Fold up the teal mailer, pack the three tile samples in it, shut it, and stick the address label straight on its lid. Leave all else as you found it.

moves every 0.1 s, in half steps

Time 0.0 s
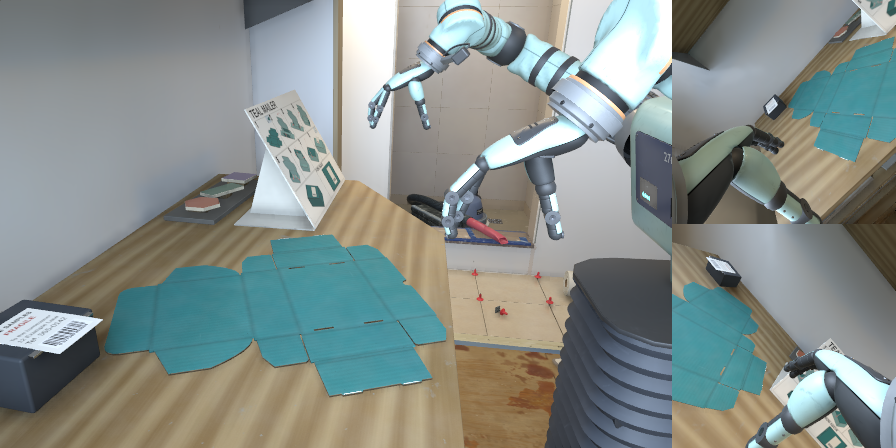C520 R528540485500600500401500515080t513490603i518589604m503590605e593505543 L539545363500600500599500485081t513510603i518411604m503410605e610530310

R503498502 L504496501
R504490501 L504490501
R504474501e509472495 L504476501e509466502
R507458500500500503500e516450492 L507458500500500503500e517442501
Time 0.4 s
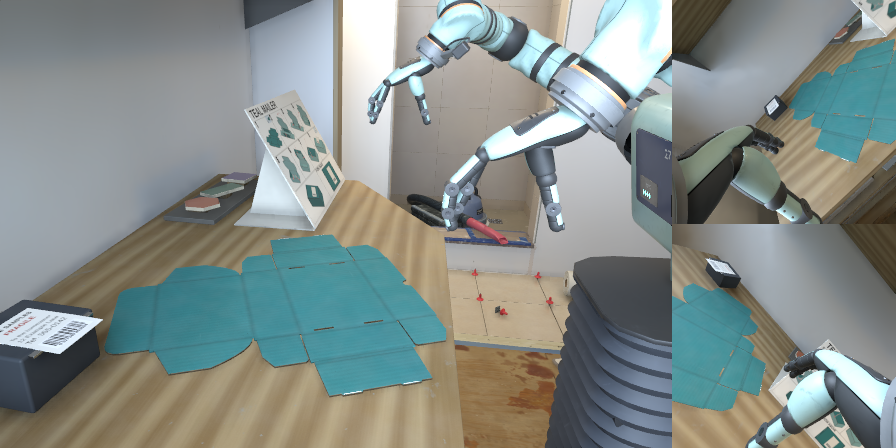C520 R528536485500600500401500515080t513490603i518589604m503590605e594503543 L539542363500600501599500485081t513510603i518411604m503410605e611527310

R509446502e517440491 L510446500e522424501
R507442500e515440487 L509442502e521414506
R503452502e511450489 L503452502e517420508
R498462503e507458490 L499460502e515428507
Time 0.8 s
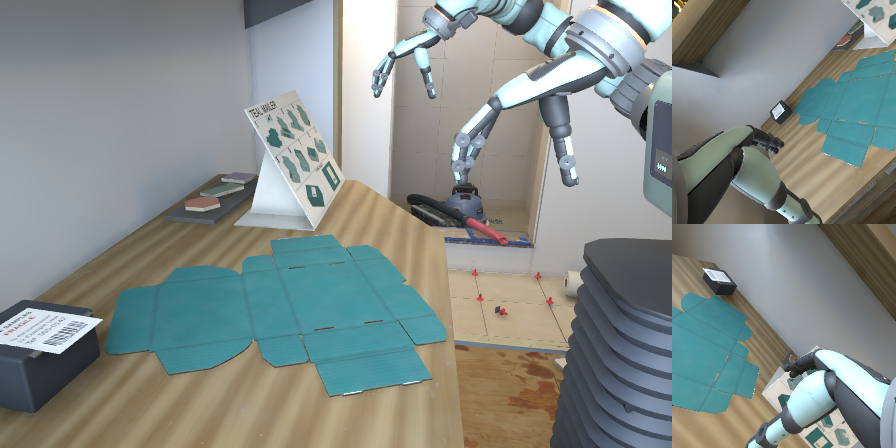C520 R530526484499600500401499515080t513490603i518589604m503590605e598490541 L540531363499600501599501485081t513510603i518411604m503410605e615511311

R496462502e507456490 L499460502e517424508
R500460503e510452490 L502458501500500500500e520414510
R503464502500500500500e509454492 L504462501e522408514
R503476502e505462491 L504474501500500500500e522410517
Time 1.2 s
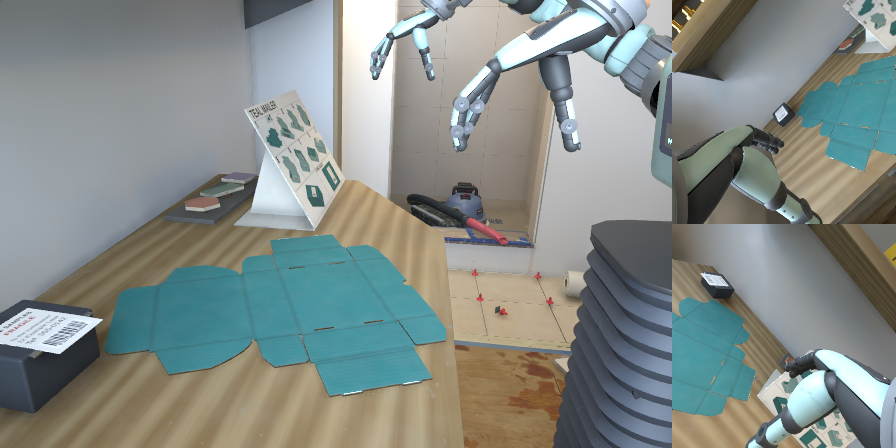C520 R529517484500600501401500515080t513490603i518589604m503590605e600479539 L540522363500600501599501485081t513510603i518411604m503410605e620492313

R500490503498500499500e501482496 L502488501
R498500503e497500498 L499498502500500500500
Re498502499 L499498502
hold
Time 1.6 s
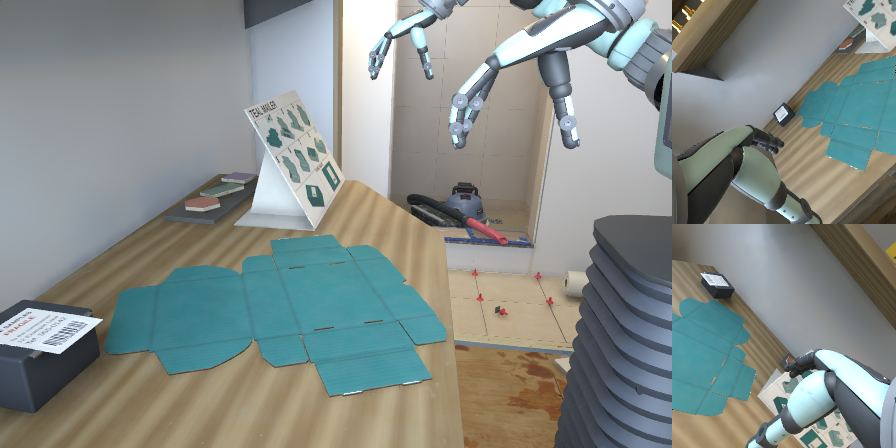C520 R528518485501600500401501515080t513490603i518589604m503590605e600477538 L539523363500600500599500485081t513510603i518411604m503410605e622485315

hold
hold
R508496496497500500500
R508506486488500499500
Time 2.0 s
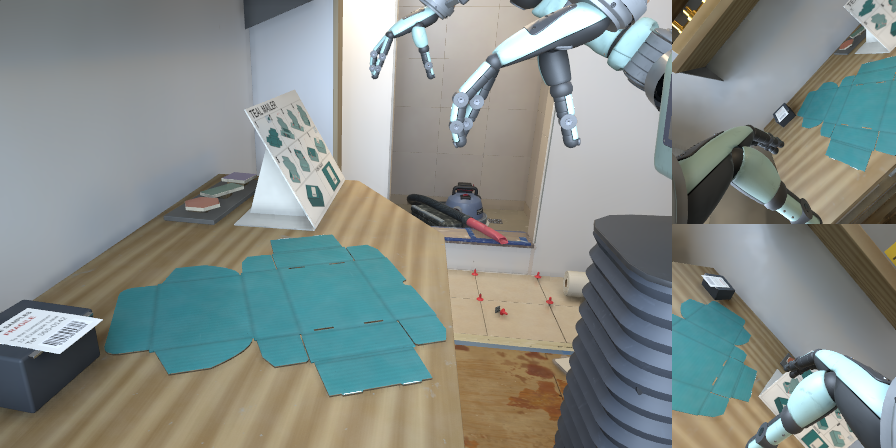C520 R529518483501600498401501515080t513490603i518589604m503590605e600476538 L539522363500600501599500485081t513510603i518411604m503410605e621485314

R512516469475500493500e494516505
R515522451460500490500e494520508
R521522433448502485500e490530510
R532518419435506480500e489540514
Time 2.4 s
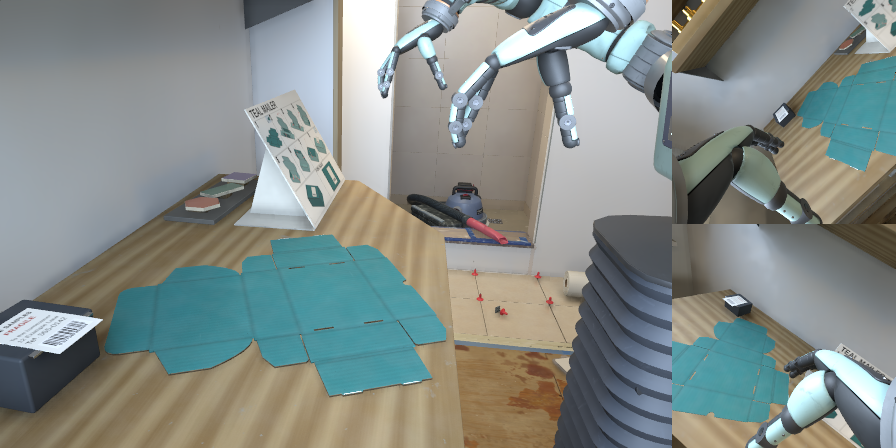C520 R532522472508596472402513514080t513490603i518589604m503590605e599481540 L539522363500600500599500485081t513510603i518411604m503410605e621485314

R541508408421512472500e491544518
R546492404406518461500e491552521
R546468407395524450500e492564524
R541444420388530436500e495572526
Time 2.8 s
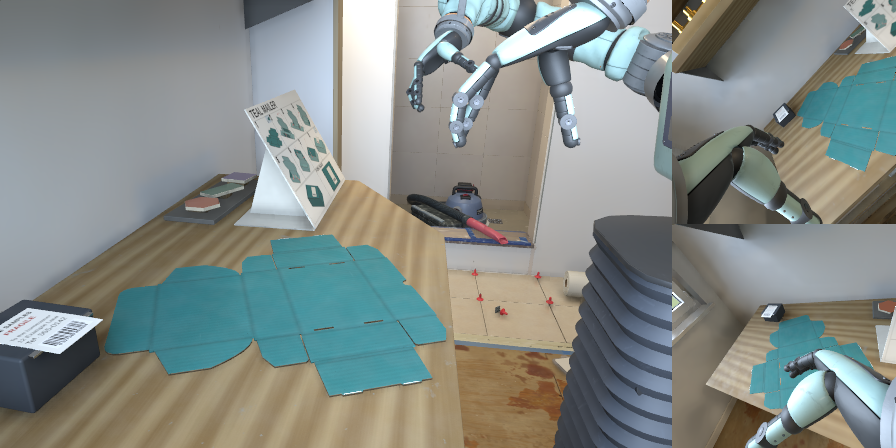C520 R543518447523542412416554504080t513490603i518589604m503590605e597492544 L539522363500600501599500485081t513510603i518411604m503410605e621486314

R528424444380536423500e499576527
R510410475375540409500e505582529
R487408513372542394500e509586527
R464422553369542384500e516588528
